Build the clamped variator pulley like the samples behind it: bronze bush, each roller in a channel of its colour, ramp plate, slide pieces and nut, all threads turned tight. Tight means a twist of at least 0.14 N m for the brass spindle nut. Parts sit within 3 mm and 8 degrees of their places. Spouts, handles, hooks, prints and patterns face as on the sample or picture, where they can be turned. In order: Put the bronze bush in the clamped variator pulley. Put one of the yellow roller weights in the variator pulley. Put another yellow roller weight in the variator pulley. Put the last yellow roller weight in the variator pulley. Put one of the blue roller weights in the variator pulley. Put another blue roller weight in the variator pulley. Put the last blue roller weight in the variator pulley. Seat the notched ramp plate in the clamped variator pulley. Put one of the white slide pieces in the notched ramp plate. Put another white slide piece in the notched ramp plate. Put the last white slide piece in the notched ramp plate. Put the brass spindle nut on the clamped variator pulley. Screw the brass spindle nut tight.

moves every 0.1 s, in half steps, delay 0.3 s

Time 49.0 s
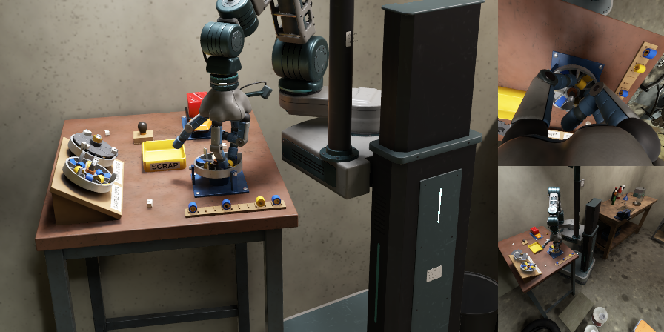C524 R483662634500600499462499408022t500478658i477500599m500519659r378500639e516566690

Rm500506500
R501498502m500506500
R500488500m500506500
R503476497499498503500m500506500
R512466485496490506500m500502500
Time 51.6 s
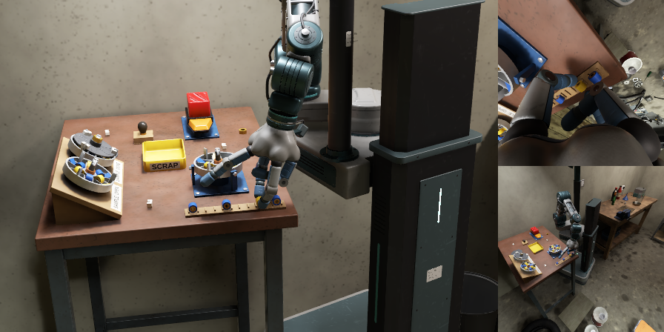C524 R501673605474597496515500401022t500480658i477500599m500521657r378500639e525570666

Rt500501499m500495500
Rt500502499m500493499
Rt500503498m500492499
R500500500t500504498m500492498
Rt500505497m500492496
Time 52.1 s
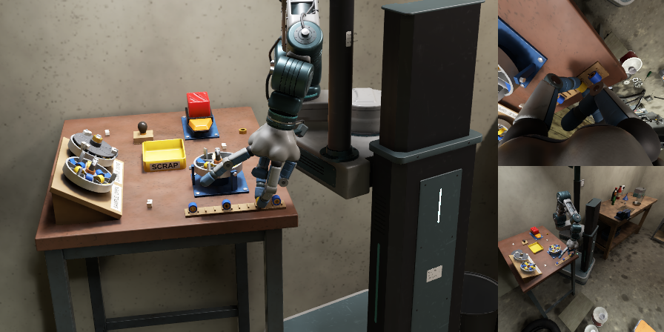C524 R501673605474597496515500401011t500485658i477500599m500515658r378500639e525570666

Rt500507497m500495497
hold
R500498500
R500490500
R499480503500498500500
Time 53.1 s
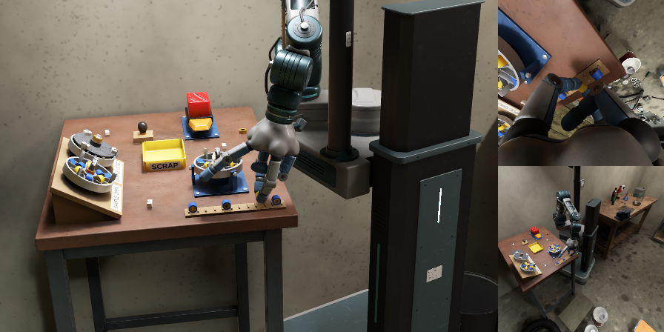C524 R500668607476597494520499402010t500487657i477500599m500516660r378500639e524567673

R471454544498448501500
R469458545501446504500
R470460547505446507500
R470464547509446507500
R472466546511444507500
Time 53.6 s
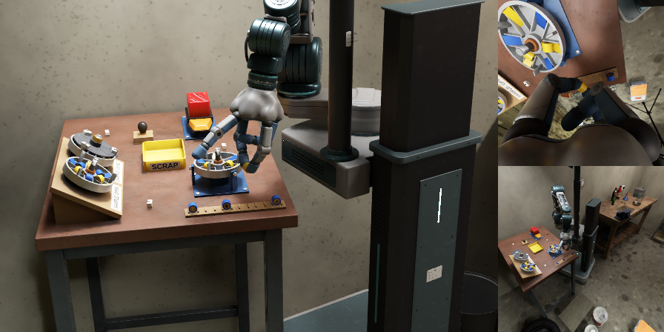C524 R494656616481597483554496416010t500487657i477500599m500516660r378500639e523564690

R468470547515444505500
R466476548518446504500
R465490551520448502500
R465504551520450497500
R469528545521452493500
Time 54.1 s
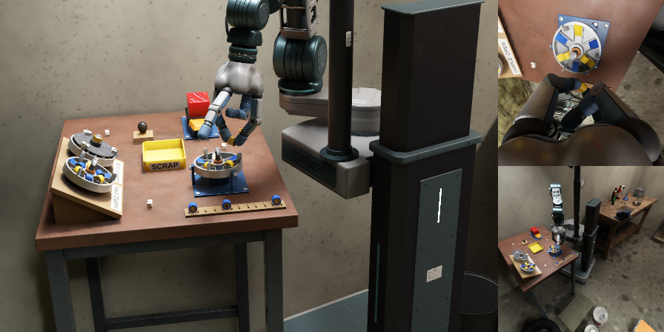C524 R484646630485597483591507459010t500487657i477500599m500516660r378500639e525562703

R475546532519456489500
R487554517515464488500
R494550508510474492500
R499538503507484495500
R498526501
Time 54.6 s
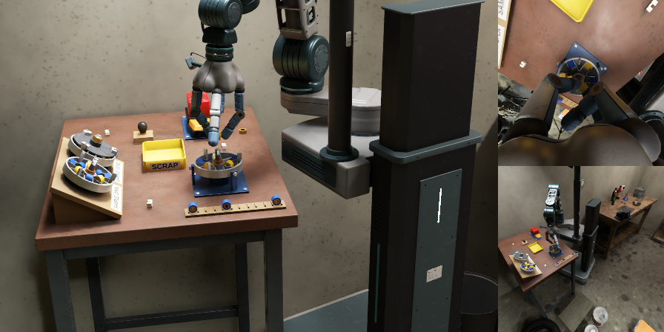C524 R477652642496600496600504503010t500487657i477500599m500516660r378500639e519564698

R499512498500498500500
hold
hold
hold
R501502502
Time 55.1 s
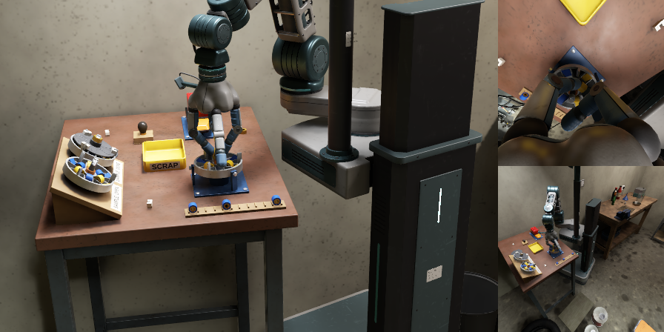C524 R476660642500600500599500514010t500487657i477500599m500516660r378500639e516565695

R500506500
R500510500
R500512500
R500510500
R500506500
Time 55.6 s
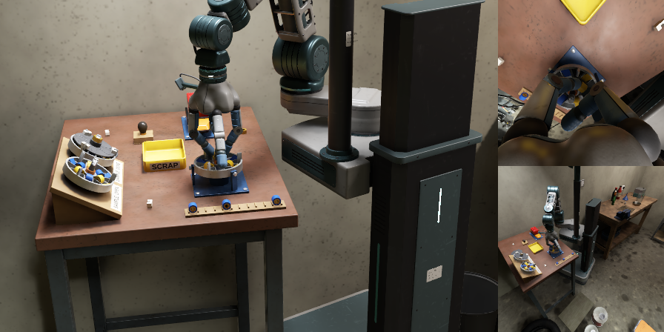C524 R477661642500600500599500514010t500487657i477500599m500516660r378500639e516565695

Rt500499501m500497498
Rt500498501m500498498
R500504500500502500500t500498501
Rm500497497
Rt500501499m500495497
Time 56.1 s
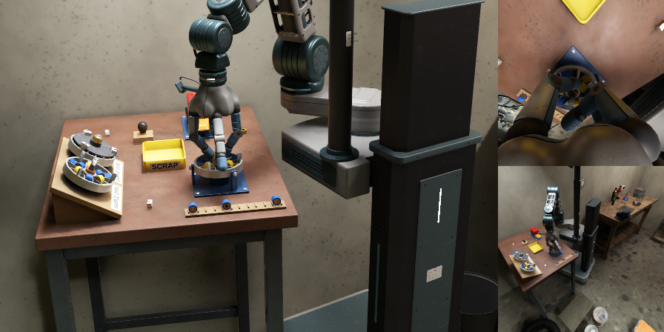C524 R477662642500600500599500514011t500486658i477500599m500516659r378500639e516565694

Rt500490499m500504499r496500497
Rt500491498m500506500
Rt500491498m500507500
Rt500494500m500504501
Rt500499501m500504502
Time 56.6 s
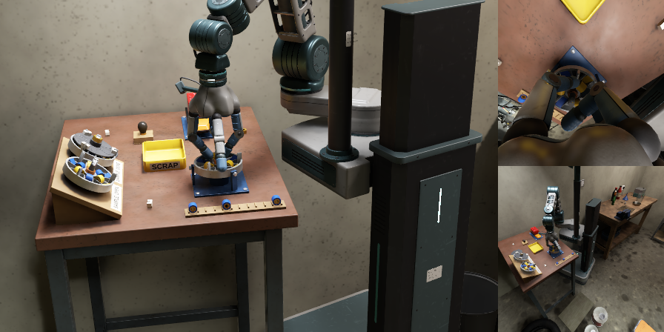C524 R477663642500600500599500513020t500478657i477500599m500518657r374500636e516566694

Rt500502502m500502502
Rm500500502
Rm500498502
Rt500502500
Rt500501500
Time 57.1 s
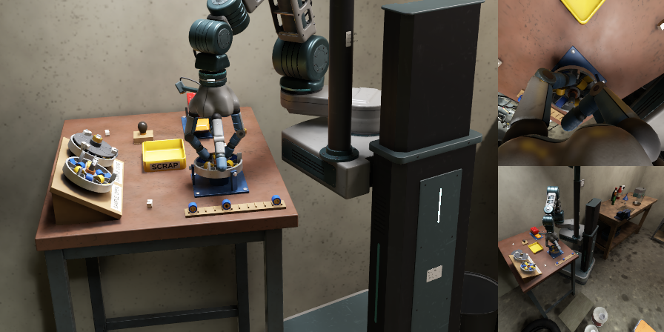C524 R476662642500600500599500513026t500476658i477500599m500520658r374500636e516565694

R498504501m500501500
R498504501500500500500m500501499
Rm500504499
R498502501m500505499
R500490500t500499500
R502478499498502501500m500502500
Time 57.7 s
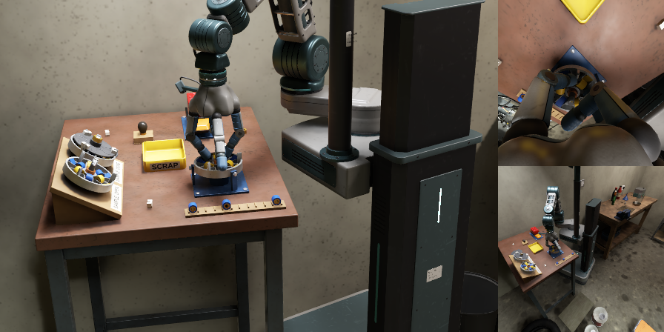C524 R477662642500600500599500513023t500477658i477500599m500519659r374500636e516565694

R502462495496512506500m500499500
R504454486491524512500t500501500m500498500
R508460468486538514500
R512470449480550516500
R511486441479556512500
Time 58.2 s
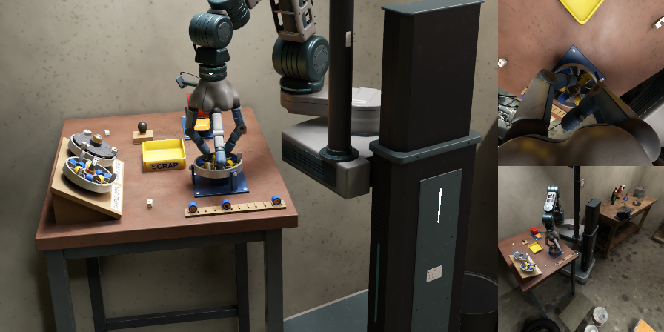C524 R477657642497600498600503507028t500476658i477500599m500523658r374500636e519564698

R513498440478560510500
R513510440479562505500
R513516440480562503500
R511520441481562500500
R510524444484562502500
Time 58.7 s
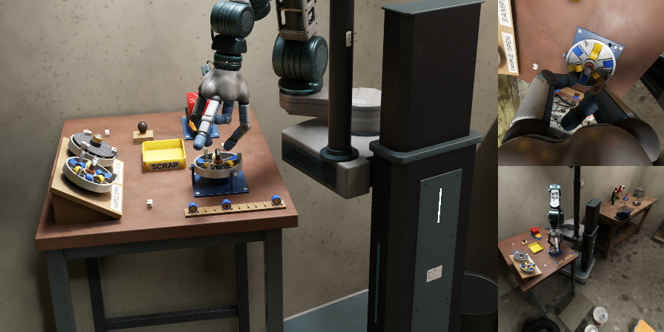C524 R479652629483598486592511463025t500478658i477500599m500522658r374500636e522563697

R510528445486560503500
R511532447489556504500
R509534454492550507500
R509536461493544509500
R508538469495536510500
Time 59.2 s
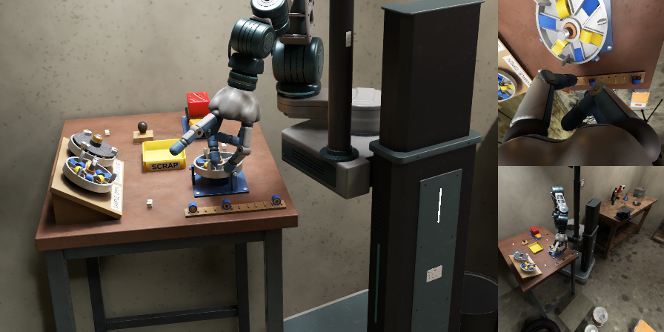C524 R482658612471594484552502415025t500478658i477500599m500522658r374500636e521566681

R505538477497528510500
R504536486498518505500
R502532495497510503500
R500524500
R500516500
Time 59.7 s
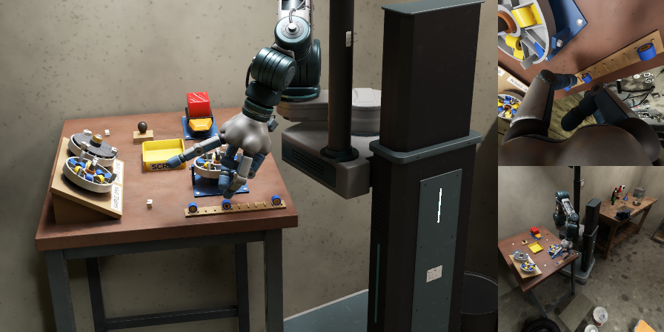C524 R483668603459591492519500402025t500478658i477500599m500522658r374500636e523570665

R501508502e498508501
Re501510504
hold
hold
R500500500t500509500m500494500
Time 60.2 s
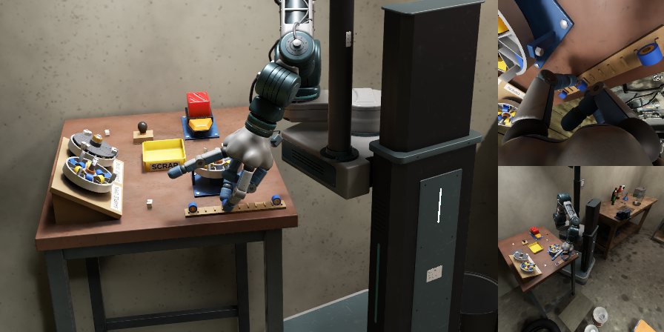C524 R483673603458591493517500401025t500478658i477500599m500522658r374500636e523572663

hold
Rm500493500
Rt500502499
Rt500501499m500495499
Rt500502498m500494498
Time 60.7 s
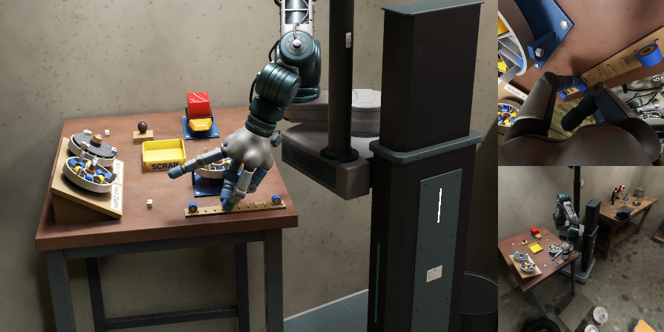C524 R483673603458591493517500401013t500485658i477500599m500517658r374500636e523572663

Rt500503498m500492497
Rt500505498m500492497
Rt500506498m500491496
Rt500507498m500491495
R500500500
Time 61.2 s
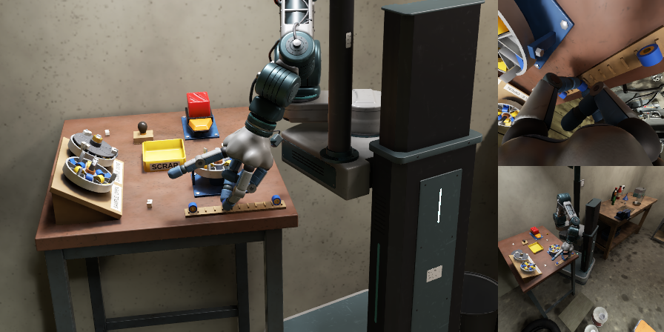C524 R483673603458591493517500401010t500485657i477500599m500514658r374500636e523572663

hold
R500498500
R500490500
R499480503
R495466515497504497500
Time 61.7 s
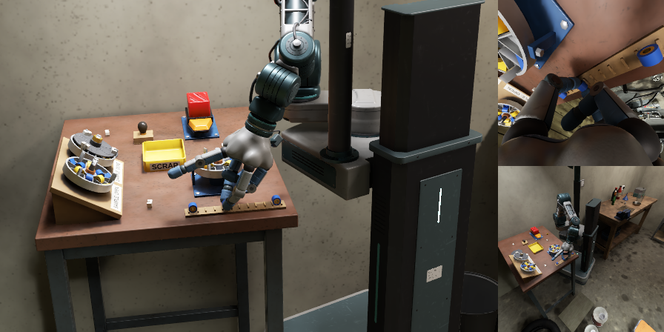C524 R483673603458591493517500401010t500486658i477500599m500514658r374500636e523572663

R491454529491510493500
R485448548487516488500
R480442558485520486500
R477442566486526486500
R477446572491530486500
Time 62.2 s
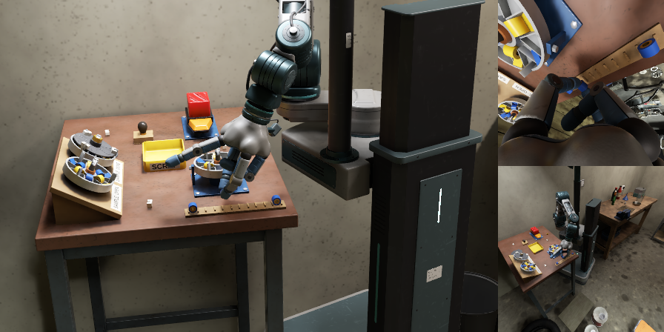C524 R482665607461592490512495401010t500486658i477500599m500514658r374500636e522568674

R475452573498534488500
R475464574505534490500
R475488573512532492500
R478512565516530492500
R484536544514524493500
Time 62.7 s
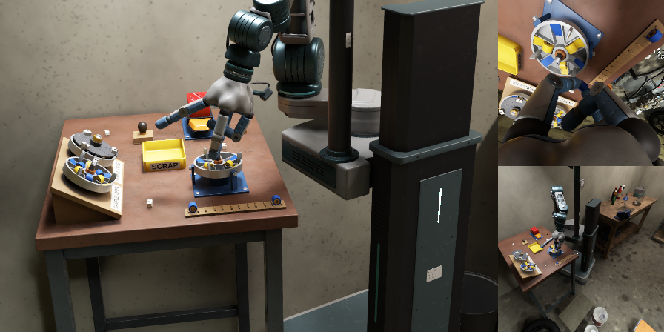C524 R476651626470595492484486402010t500486658i477500598m500514658r374500636e523564693

R491548522511516496500
R497542510508510497500
R500528500504504499500
hold
hold
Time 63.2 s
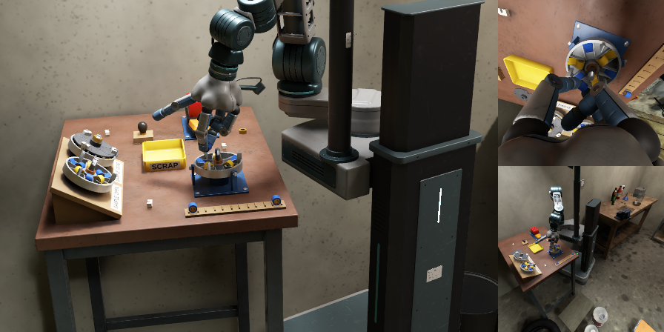C524 R472656638475597508464498407010t500486658i477500599m500514658r374500636e520565690

hold
hold
R500504500
R501506502
R501508502
R500510500
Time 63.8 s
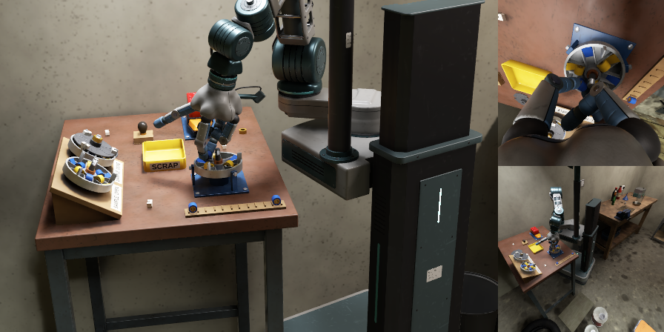C524 R472660638476597510462500407010t500486658i477500599m500514658r374500636e519566687

R500510500
R500506500
hold
hold
hold
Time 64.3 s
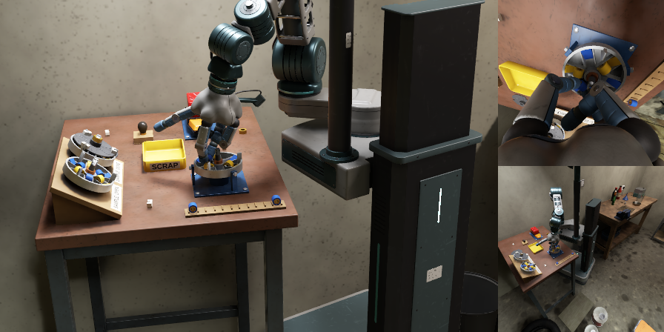C524 R471662639476597510462500407010t500486658i477500599m500514658r374500636e519566687

Rt500491498m500506500
hold
Rt500491498m500506500
Rt500492500m500507500
Rt500497502m500508501
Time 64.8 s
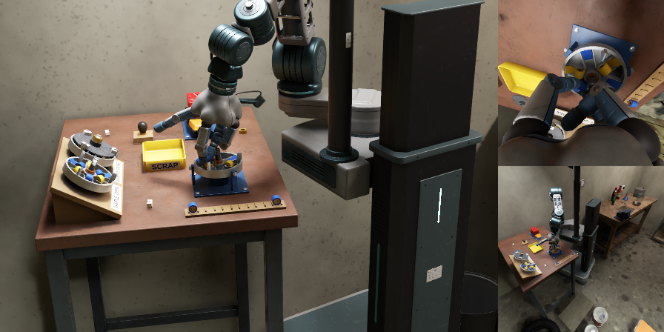C524 R472662639476597510462500407011t500485658i477500599m500515658r374500636e519566687

Rm500508501
Rt500502501m500506502
Rm500502502
Rt500503500m500495501
Rt500502500m500494501
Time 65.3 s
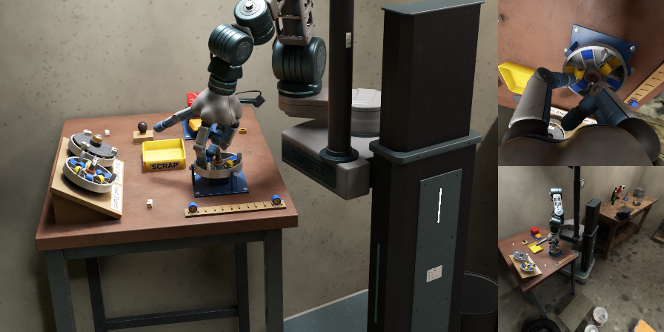C524 R471662639476597510462500408031t500474658i477500599m500523657r374500636e519566687

Rt500500501m500494500
Rt500499500m500492499
Rm500493498
Rt500499500m500496498
R500498500t500497500m500501499
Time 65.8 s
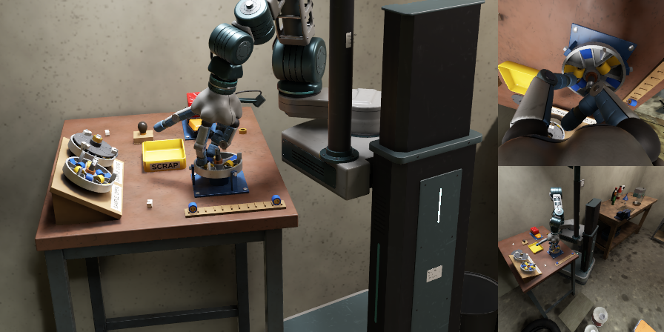C524 R472662638476597509462499407025t500476658i477500599m500520659r374500636e519566687

R500490500t500496500m500505500
R499478498498498501500t500496500m500505501
R498464488495494504500t500501500m500504501
R496460470489488506500t500504500m500503500
R495472444484480508500
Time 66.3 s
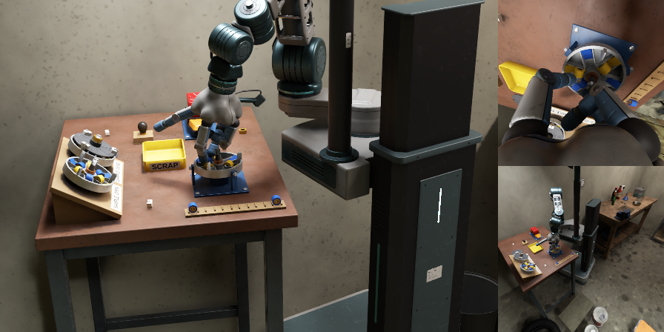C524 R472661638476597510462500407025t500474658i477500599m500518657r374500636e519566688

R491490427483474512500t500503500
R490506417488470515500m500501500
R490518412495468515500
R490528419503470516500
R490534425510474518500
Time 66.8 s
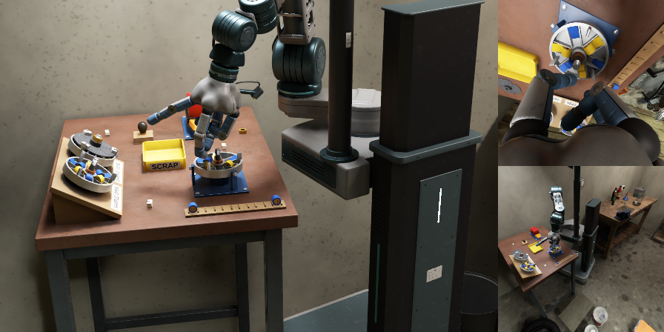C524 R470654625468595494479487403025t500477658i477500599m500521658r374500636e520566686

R492538435513480519500
R495540449515484518500
R496540463514490516500
R498540475511494513500
R498538488505496509500
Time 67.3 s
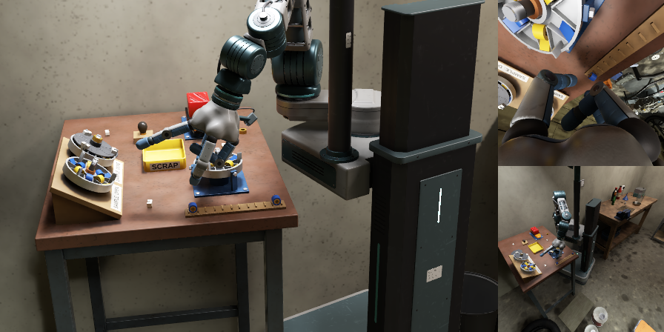C524 R467662606458590491503491400025t500478658i477500599m500522658r374500636e518570670

R499532498501498504500
R501524502
R502514499
R502506499
hold
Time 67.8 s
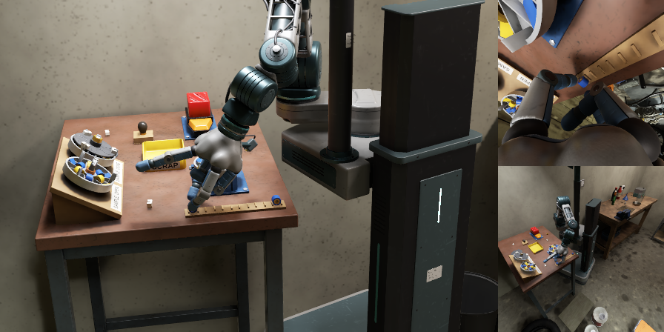C524 R466672601450587495509500400025t500478658i477500599m500522658r374500636e519576657

hold
Rt500504500m500496500
Rt500509500m500494500
Rt500508500m500494500
Rm500495500
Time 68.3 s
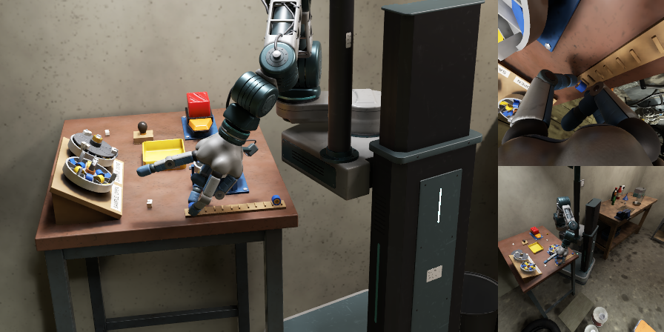C524 R466673600450587495509500400024t500479658i477500599m500521658r374500636e519576657

hold
Rt500502499m500494499
Rm500492498
Rt500503498m500491497
Rt500504497m500491496
Rt500506497m500491495
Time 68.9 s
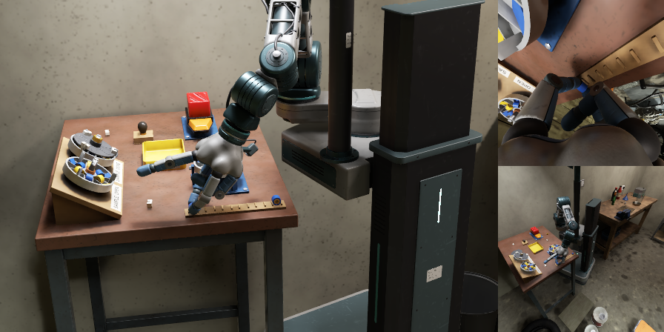C524 R466673600450587495509500400011t500485658i477500599m500515658r374500636e519576657

Rt500507497m500493496
hold
R500498500
R500490500
R501478502500498500500
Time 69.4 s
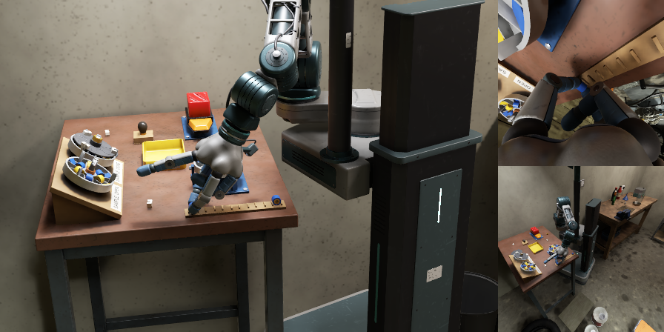C524 R466673600450587495509500400010t500485658i477500599m500514658r374500636e519576657

R505466513500494494500
R510456528498490488500
R514446546497484484500
R519440555495478480500
R522438562497474480500
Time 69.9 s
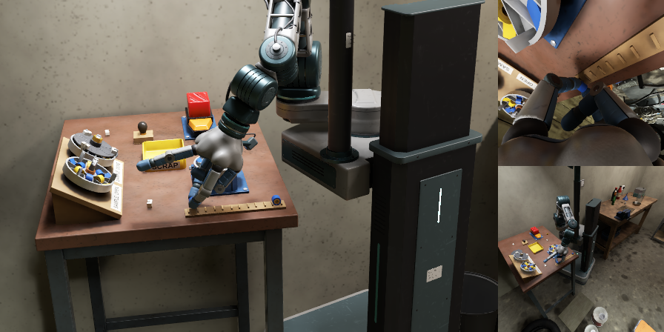C524 R467668602453588494512499401010t500486657i477500599m500515658r374500636e519572664

R524440568500472481500
R527444569505470483500
R530450572510470486500
R529462577516472484500
R529480577519472483500
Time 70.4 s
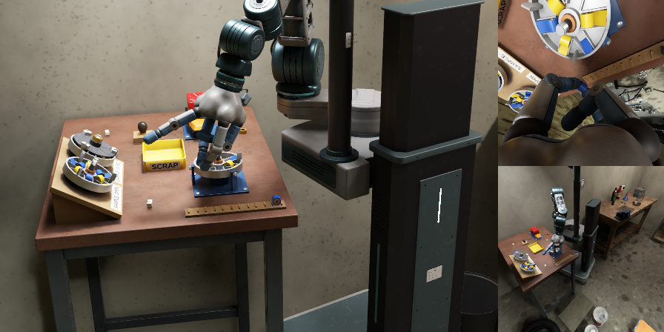C524 R472654616468593484530494405010t500486657i477500599m500515658r374500636e520565686

R526512567522474477500
R521542554521478476500
R511556532518484479500
R503556516513490483500
R501544504507494489500
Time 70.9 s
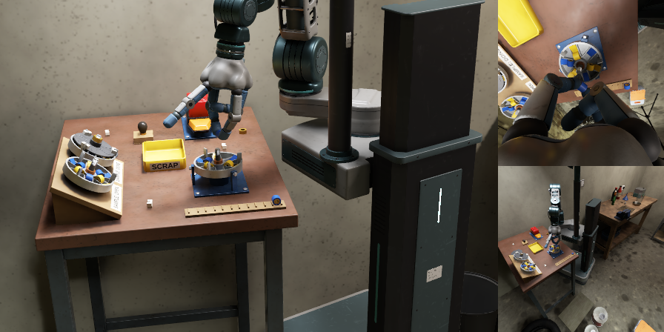C524 R481648637489599492555499417010t500486657i477500599m500515658r374500636e523563701

R500528500
R501512502502500499500
hold
R499500498500500500500
R500500500
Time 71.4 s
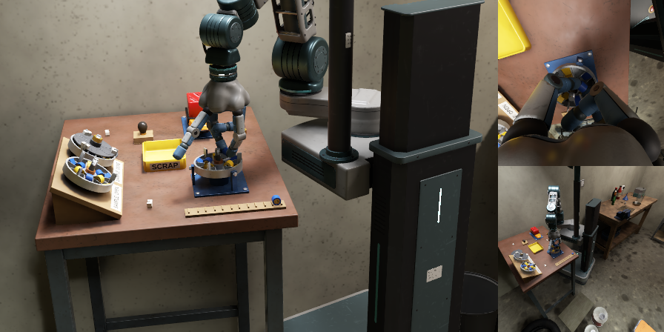C524 R482660640500600500561500421010t500486657i477500599m500515658r374500636e518565695

hold
R500502500
R499504498
R499508498
R500510500
R501508502
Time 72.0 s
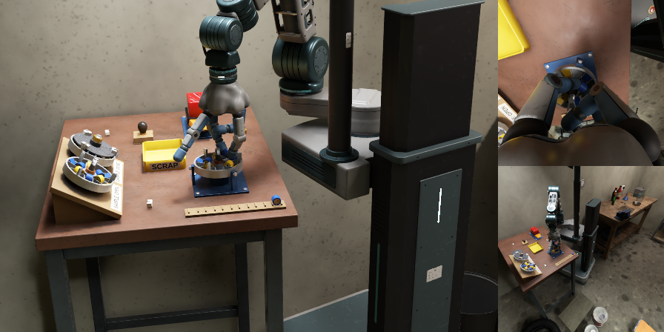C524 R482660640500600500561500421010t500486657i477500599m500515658r374500636e518565695

R500506500t500500501m500499499
R499504498m500498498
R499502498t500501500m500497498
Rt500502499m500495497
Rt500503498m500494497
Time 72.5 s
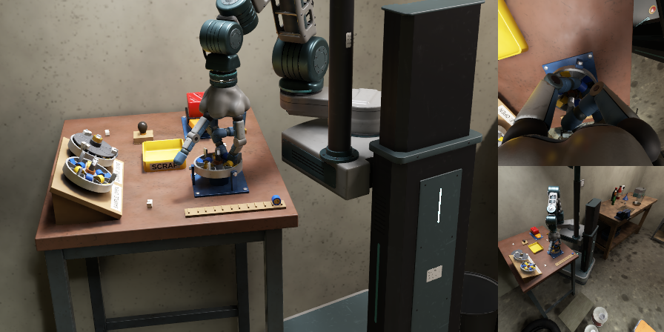C524 R482662640500600500561500421011t500485658i477500599m500515658r374500636e518565694

Rt500503497m500492496
Rt500504497m500491497
Rm500491497
Rt500505498m500490497
Rt500494498m500506500
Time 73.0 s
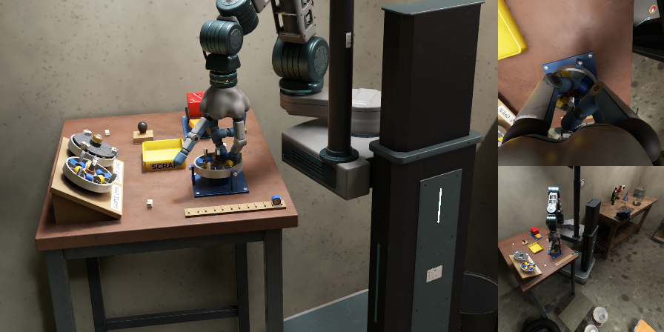C524 R482662640500600500561500421010t500485657i477500599m500514657r374500636e518565694

Rt500491498
Rt500491498
Rt500489500m500506500
Rt500490503m500506500
Rt500493506m500507500
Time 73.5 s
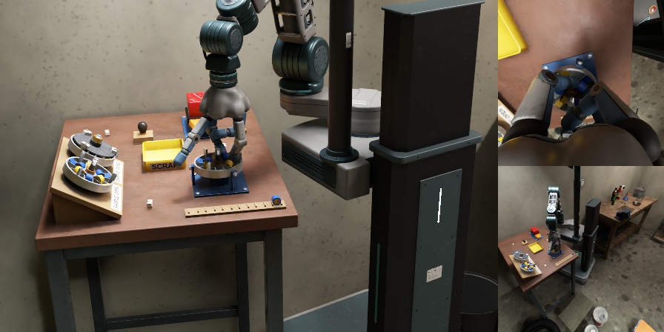C524 R482662640500600500561500421019t500479654i477500599m500517657r374500636e518565694

Rt500505503m500508501
Rt500508502m500507502
Rt500512499m500504503
Rt500513498m500498502
Rt500514495m500494501
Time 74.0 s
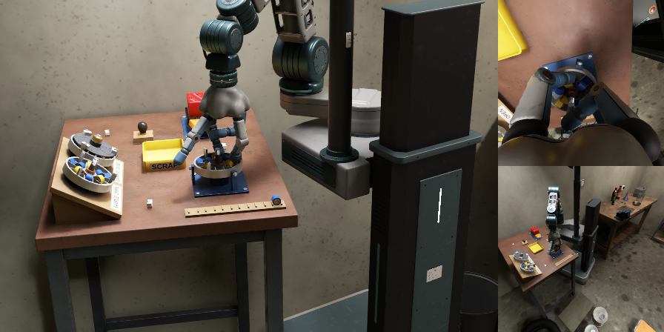C524 R482662641500600500561500421028t500476659i477500599m500523656r374500636e518565694

Rt500514492
Rt500507494
Rt500502495m500500499
Rt500501496m500502499
Rt500502495m500505499
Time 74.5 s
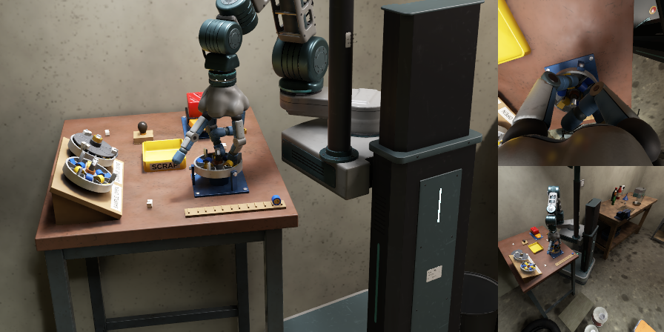C524 R482662641500600501560501420019t500480658i477500599m500519658r374500636e518565694

Rt500504497m500507500
Rt500507499m500508501
R500498494t500509501m500506502
R500490494t500509502m500504503
R501480491t500509502m500497502
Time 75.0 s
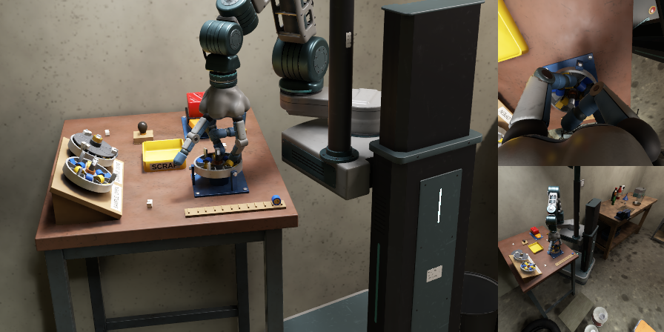C524 R482663641500600501561500421026t500477655i477500599m500522656r374500636e518565694

R511470483493502505500t500510499m500494501
R520464472488508508500t500509495m500494499
R535476456481516511500t500501496m500498499
R548496443476522511500t500494499m500501499
R556512436477528508500t500492501m500502500
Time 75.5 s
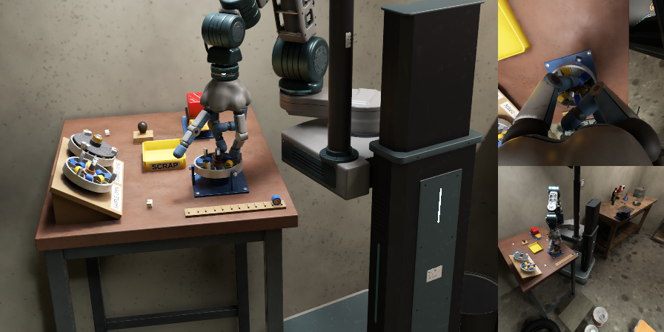C524 R484657638497600497558499419014t500487658i477500599m500520658r374500636e521564697

R556520431482532504500m500502500
R553526433492532501500t500497501
R549530436499530498500m500501500
R545530442506528500500
R540528450513524502500
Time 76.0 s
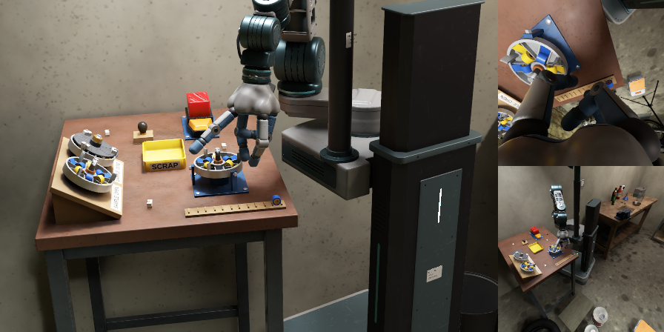C524 R498660620487598483536489407023t500479657i477500599m500521658r374500636e524564693

R531528457513518502500
R526528465511512502500
R517528477508508504500
R511528488503504503500
R503522497
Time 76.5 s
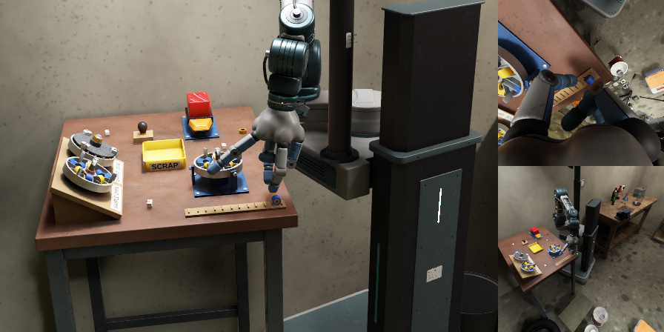C524 R507668608484599496516498401024t500478658i477500599m500522658r374500636e525567673

R501516502
R500508500
hold
hold
Rt500508500m500494500
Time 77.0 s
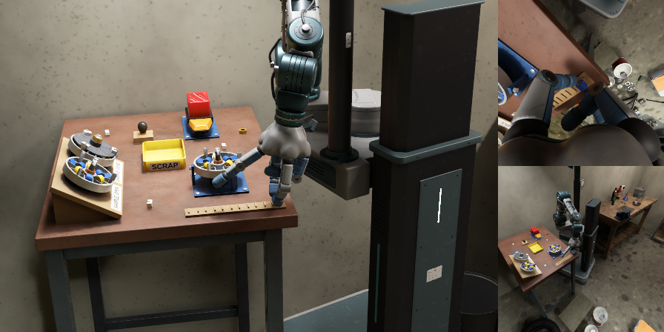C524 R508673606483598497515500401024t500478658i477500599m500522658r374500636e525569668

hold
Rm500493500
hold
Rm500496499
Rt500502499m500494498
Rt500503498m500492497
